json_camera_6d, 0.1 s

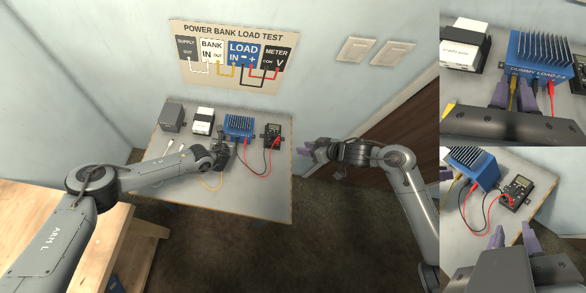R 334 6 740, -36 -9 93, 82 -50 27, 36. L 24 -33 840, 15 -37 92, 98 16 -9, 21. Base. Head 0 62. Camera 808, 0 -47 -88
{"right": {"position": [0.334, 0.006, 0.740], "rotation": [-0.441, -0.861, -0.254, 0.821, -0.501, 0.273], "gripper": 0.036}, "left": {"position": [0.024, -0.033, 0.840], "rotation": [0.115, -0.914, -0.390, 0.983, 0.163, -0.090], "gripper": 0.021}, "base": [0.000, 0.000, 0.000], "head": [0.002, 1.084]}

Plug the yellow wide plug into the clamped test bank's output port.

{"right": {"position": [0.333, 0.006, 0.740], "rotation": [-0.441, -0.861, -0.254, 0.821, -0.501, 0.273], "gripper": 0.036}, "left": {"position": [-0.002, -0.025, 0.822], "rotation": [0.132, -0.911, -0.391, 0.977, 0.185, -0.102], "gripper": 0.036}, "base": [0.000, 0.000, 0.000], "head": [0.001, 1.084]}
